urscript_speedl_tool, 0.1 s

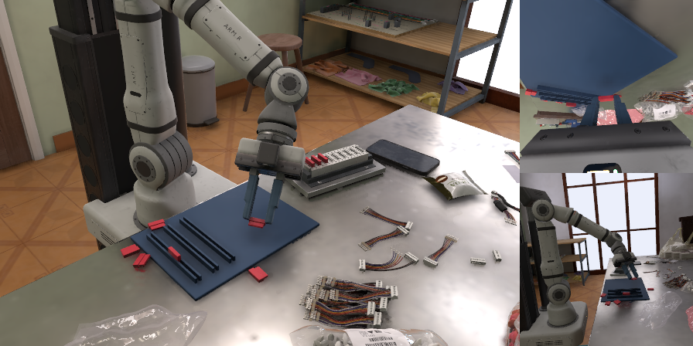R 3 473 635, -21 71 -68, 97 5 -25, 27. Camera 1271, 1 52 85, 100 -1 0

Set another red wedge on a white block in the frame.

speedl(in_tool([0.041, 0.055, -0.145, 0.02, 0.09, -1.36]), a=5)
rq_move(255)
